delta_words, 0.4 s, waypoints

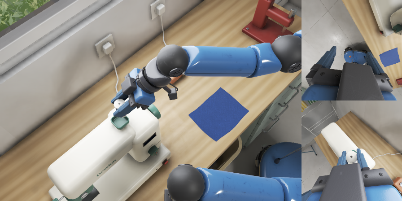R -143 715 392, -69 71 -14, -21 0 98, 31. L 27 819 145, 0 100 0, 3 0 100, 94. Camera 1090, -6 87 50, 100 7 0

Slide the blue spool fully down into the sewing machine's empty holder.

R left 13 down 23 near 6 close 8 L right 0
